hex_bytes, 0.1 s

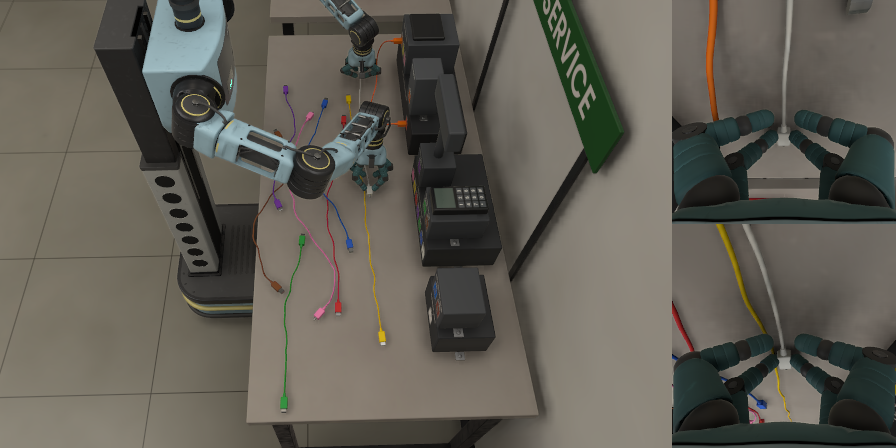R 101 1258 923, -1 97 -26, 100 0 -3, 17, tips 19 -17 109, 19 17 109, -19 14 130, -19 -13 129. L 86 1257 1367, 0 97 26, -100 0 1, 17, tips 19 17 109, 19 -16 109, -19 -14 130, -19 13 129. Base. Camera 1270, 0 85 53, 100 -1 0

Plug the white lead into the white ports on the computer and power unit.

7E57F479E800800800D778008008008008008008008008008008008007E780B775800800800D90800800800800800800800800800800800800800800800
